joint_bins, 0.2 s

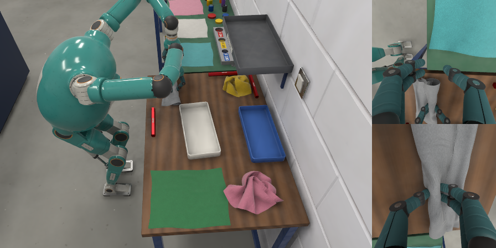R joints 123 44 -82 100 103 -85 -99, 460 -7 18, -6 -1 -100, -100 -1 6, 14, tips 0 -15 145, 12 16 146, -12 15 146. L joints 143 74 -107 116 -69 75 64, 457 185 58, 0 0 -100, 100 0 0, 36, tips 0 27 146, 12 -26 147, -12 -26 147. Torso joints 368. Base. Camera 460 -1210 1045, 3 68 -74, 100 -6 -1

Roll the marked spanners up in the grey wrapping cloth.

128 128 128 128 129 128 128 0 128 129 128 128 128 128 128 127 128 128 128 128 128 128 128 128 71 128 128 128 128 128 128 128 128 128 128 128 128 128
